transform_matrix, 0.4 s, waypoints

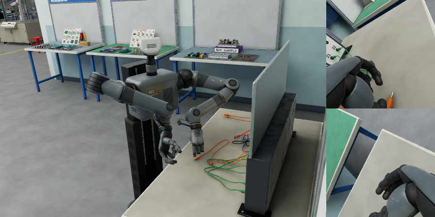R 547 -241 203, 97 4 -23, -17 -55 -82, 37, tips 17 20 124, 26 73 125, 6 74 125, -13 40 67. L 403 10 43, 0 2 -100, -84 55 1, 14, tips 17 -25 108, 26 -68 109, 6 -44 75, -13 -40 67. Base. Camera 1465 -947 921, -75 54 -39, 60 80 -6
right matrix: 0.166 -0.172 0.971 0.547 -0.833 -0.552 0.045 -0.241 0.528 -0.816 -0.234 0.203; gripper: 0.037; thumb: 0.017 0.020 0.124; index: 0.026 0.073 0.125; middle: 0.006 0.074 0.125; ring: -0.013 0.040 0.067
left matrix: -0.547 -0.837 -0.001 0.403 -0.837 0.547 0.018 0.010 -0.014 0.011 -1.000 0.043; gripper: 0.014; thumb: 0.017 -0.025 0.108; index: 0.026 -0.068 0.109; middle: 0.006 -0.044 0.075; ring: -0.013 -0.040 0.067
base: 0.000 0.000 0.000

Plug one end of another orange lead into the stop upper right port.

right matrix: 0.166 -0.172 0.971 0.547 -0.833 -0.552 0.045 -0.241 0.528 -0.816 -0.235 0.204; gripper: 0.036; ring: -0.013 0.040 0.068
left matrix: -0.913 -0.408 0.000 0.404 -0.408 0.913 0.015 0.005 -0.006 0.013 -1.000 0.047; thumb: 0.017 -0.025 0.107; index: 0.025 -0.068 0.108; middle: 0.006 -0.044 0.074; ring: -0.013 -0.040 0.066
